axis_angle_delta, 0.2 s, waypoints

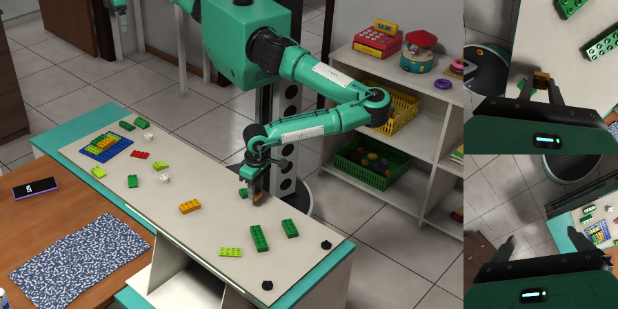R 403 -372 325, -1 0 -100, 0 100 0, 110. L 328 528 67, 0 0 -100, 91 41 0, 31. Base. Camera 1081 1679 1224, -40 -70 -59, -86 51 -1

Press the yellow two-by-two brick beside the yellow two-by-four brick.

right position: 0.1 0.0 0.0; rotation: 0.89 0.46 0.06 0.1
left position: 3.0 -5.4 0.4; rotation: -0.74 0.04 -0.67 0.1; gripper: 0.0
base: 0.0 0.0 0.0
